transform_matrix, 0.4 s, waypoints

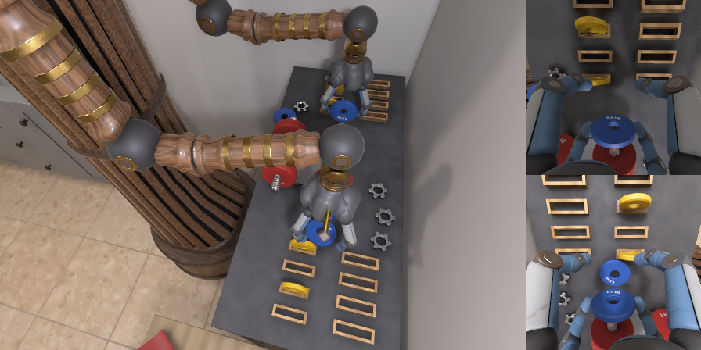R 595 -236 910, -1 -12 -99, -70 71 -8, 113, tips 0 -64 179, 64 0 179, 2 69 179, -69 -2 179. L 596 228 908, 0 12 -99, 70 71 8, 113, tips 0 64 179, 63 0 179, 2 -69 179, -69 2 179. Base. Camera 583 -547 1621, -21 50 -84, 96 26 -9
right matrix: -0.711 -0.704 -0.005 0.595 -0.698 0.706 -0.121 -0.236 0.089 -0.082 -0.993 0.910; gripper: 0.113; thumb: 0.000 -0.064 0.179; index: 0.064 0.000 0.179; middle: 0.002 0.069 0.179; ring: -0.069 -0.002 0.179
left matrix: -0.710 0.704 -0.004 0.596 0.699 0.705 0.118 0.228 0.086 0.081 -0.993 0.908; gripper: 0.113; thumb: 0.000 0.064 0.179; index: 0.063 0.000 0.179; middle: 0.002 -0.069 0.179; ring: -0.069 0.002 0.179
base: 0.000 0.000 0.000

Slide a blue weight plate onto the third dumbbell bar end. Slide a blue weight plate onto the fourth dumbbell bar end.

right matrix: -0.711 -0.703 0.005 0.599 -0.700 0.707 -0.098 -0.210 0.066 -0.074 -0.995 0.891; gripper: 0.098; thumb: 0.000 -0.064 0.178; index: 0.064 0.000 0.178; middle: -0.013 0.042 0.173; ring: -0.043 0.013 0.173
left matrix: -0.709 0.705 0.001 0.599 0.701 0.706 0.100 0.202 0.070 0.072 -0.995 0.888; gripper: 0.098; middle: -0.012 -0.043 0.173; ring: -0.043 -0.013 0.173
base: 0.000 0.000 -0.001
